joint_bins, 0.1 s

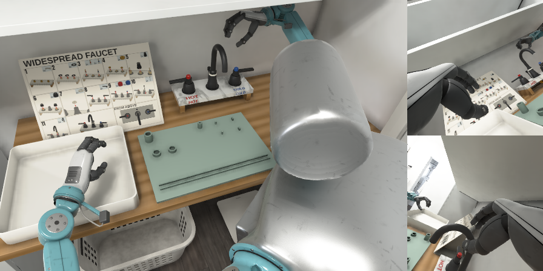R joints 84 66 -31 46 134 -94 -53, 532 -477 282, 25 67 -70, 54 50 67, 38, tips 15 20 124, 21 73 125, 4 73 125. L joints 48 42 -34 98 126 -29 -57, 588 109 148, 35 -78 -52, -37 39 -84, 40, tips 15 -19 124, 21 -75 125, 4 -74 125. Torso joints 229. Base. Camera 81 375 709, 40 -60 -69, -82 -57 2

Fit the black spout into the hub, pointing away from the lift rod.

121 137 133 127 134 121 125 102 128 128 128 128 128 128 128 128 128 128 128 128 128 128 128 128 107 128 128 128 128 128 128 128 128 128 128 128 128 128
